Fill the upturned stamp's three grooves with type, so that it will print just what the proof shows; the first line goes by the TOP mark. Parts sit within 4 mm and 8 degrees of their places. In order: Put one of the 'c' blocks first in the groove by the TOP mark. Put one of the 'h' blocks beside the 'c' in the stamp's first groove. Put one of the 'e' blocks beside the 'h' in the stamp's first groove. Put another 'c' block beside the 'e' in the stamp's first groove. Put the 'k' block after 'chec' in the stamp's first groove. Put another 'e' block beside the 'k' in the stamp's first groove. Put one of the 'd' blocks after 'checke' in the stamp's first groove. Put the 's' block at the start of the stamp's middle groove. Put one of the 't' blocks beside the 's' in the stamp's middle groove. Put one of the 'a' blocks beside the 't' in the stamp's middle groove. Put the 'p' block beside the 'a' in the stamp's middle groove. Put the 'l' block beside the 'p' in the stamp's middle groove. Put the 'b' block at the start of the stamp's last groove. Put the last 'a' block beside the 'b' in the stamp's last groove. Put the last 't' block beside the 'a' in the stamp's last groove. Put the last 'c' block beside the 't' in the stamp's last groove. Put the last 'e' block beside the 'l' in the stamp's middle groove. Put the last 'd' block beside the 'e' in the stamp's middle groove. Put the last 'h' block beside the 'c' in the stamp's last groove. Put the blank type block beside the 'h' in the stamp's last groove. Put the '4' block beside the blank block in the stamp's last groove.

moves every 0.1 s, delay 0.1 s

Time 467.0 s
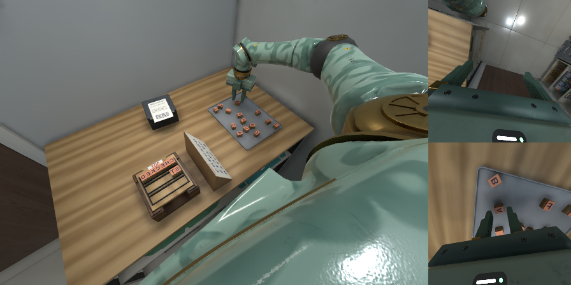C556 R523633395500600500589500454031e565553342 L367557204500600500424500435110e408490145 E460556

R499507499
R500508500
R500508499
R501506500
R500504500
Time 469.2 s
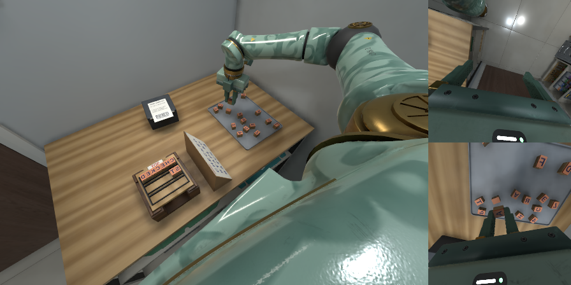C556 R511620377500600501585500447021e572547341 L367557204500600500424500435110e408490146 E460556

R466479446499508500500
R466481446499507500500
R465482447499507500500
R464482446499507500500e474498508
R465484446499507500500e468499508
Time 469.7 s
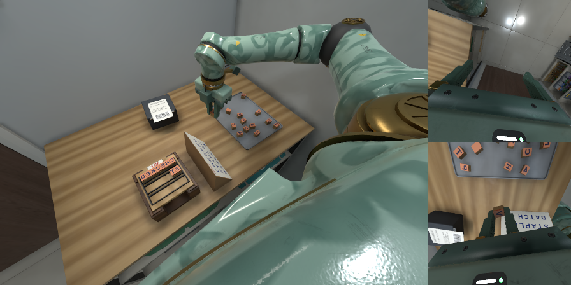C556 R493609349500600501577500436021e567546342 L367557204500600500424500435110e408490145 E460556

R466491446499507500500e464504507
R466497446499507500500e459508506
R466500447500507501500
R466501447500507501500
R466503447499507500500
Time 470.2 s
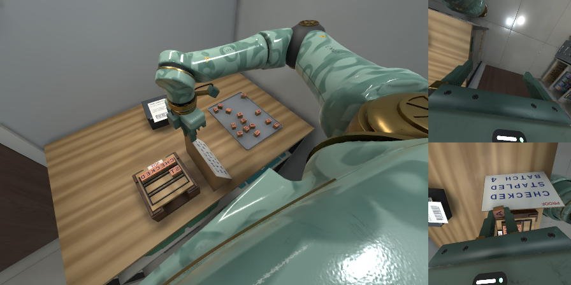C556 R476606321500600501568501426021e547548345 L367557204500600500424500435110e408490145 E460556

R467506449499507500500
R472508456500506500500
R478510464500505501500
R486512477499503501500
R493512488
